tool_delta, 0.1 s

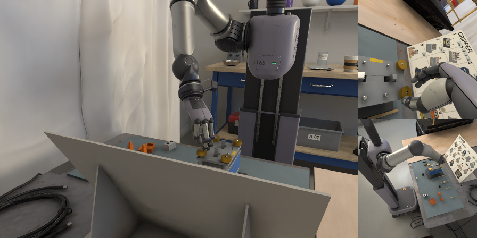R 59 255 595, 0 100 0, 31 0 -95, 28, tips 13 19 105, 20 60 105, 5 60 106, -8 34 55. Base. Camera 1146, 0 31 95, 100 0 0

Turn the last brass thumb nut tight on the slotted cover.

R498500511500500438499t500500500i500500500m500499500r500500500 B500500500
